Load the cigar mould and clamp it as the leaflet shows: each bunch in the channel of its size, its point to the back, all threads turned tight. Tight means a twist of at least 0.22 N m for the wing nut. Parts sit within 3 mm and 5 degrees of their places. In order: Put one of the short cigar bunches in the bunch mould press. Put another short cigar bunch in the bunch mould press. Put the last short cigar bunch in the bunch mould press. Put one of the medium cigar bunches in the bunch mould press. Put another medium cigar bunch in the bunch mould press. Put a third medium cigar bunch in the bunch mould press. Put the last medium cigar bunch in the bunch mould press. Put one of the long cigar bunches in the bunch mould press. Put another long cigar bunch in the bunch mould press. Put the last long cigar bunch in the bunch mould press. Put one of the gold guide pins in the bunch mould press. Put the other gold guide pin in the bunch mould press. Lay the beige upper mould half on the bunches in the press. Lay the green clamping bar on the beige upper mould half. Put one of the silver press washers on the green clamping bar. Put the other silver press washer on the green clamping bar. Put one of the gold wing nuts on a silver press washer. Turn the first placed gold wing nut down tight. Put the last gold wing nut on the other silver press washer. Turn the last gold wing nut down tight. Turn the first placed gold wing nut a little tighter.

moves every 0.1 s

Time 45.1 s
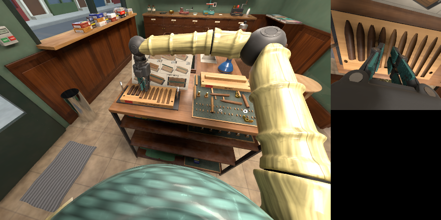C548 R464604396500600500594500465020e574534352

R540493511500539500500
R548498512500547500500
R552499512500551500500
R554499510500553500500
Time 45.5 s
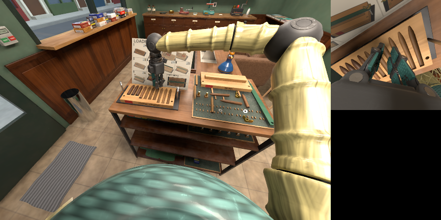C548 R486603401500600500547500412020e588528346

R555499508500554500522
R555499506500553500500
R555499504500553500500
R555500501499553499500
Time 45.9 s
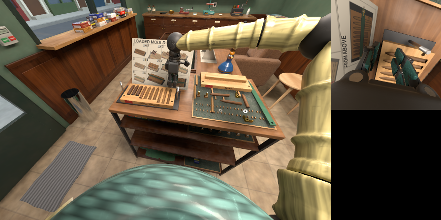C548 R510603403500600500467500406042e604521336

R554500499499553499500
R554499497500553500500
R555499494500553500500
R555499492500553499500
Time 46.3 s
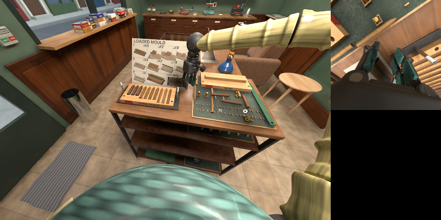C548 R534603402499600500409499459042e618515325

R554499489500553499500
R552499487500553499500
R552499484500553499500
R552499483500553499500
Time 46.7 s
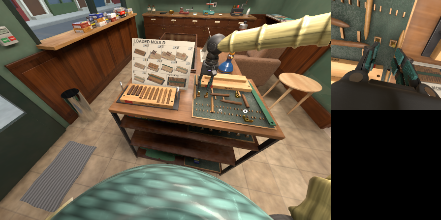C548 R555603396500600500404500529042e630509310

R551499481500553500500
R550499478500553500500
R549499476500553499500
R547499474499552499500
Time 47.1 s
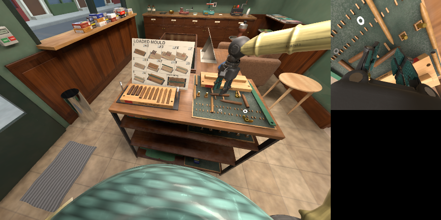C548 R580603385500600500465499594042e639503293

R544499475499550499500
R538499478500543499500
R529499481500533499500
R517499488499520499500
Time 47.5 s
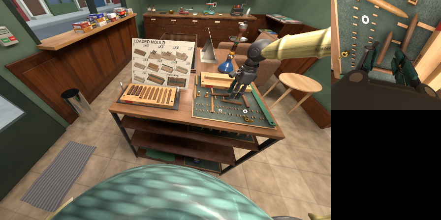C548 R595603376499600500523500597042e645499278

R508499495499510499500
R502500499
hold
R499500500500500500500
hold
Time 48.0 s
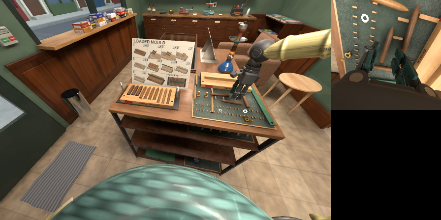C548 R596603376500600500528500596042e645498276

hold
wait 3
R500506500500500500485
R500514500
R500523500500501499500e502508509
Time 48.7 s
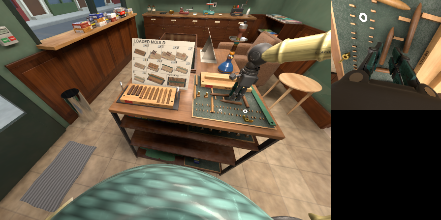C548 R597607376500600500528500596027e645499278

R500526500e502509510
R500521500e501507508
R500512500e500504504
R499505500e500502502
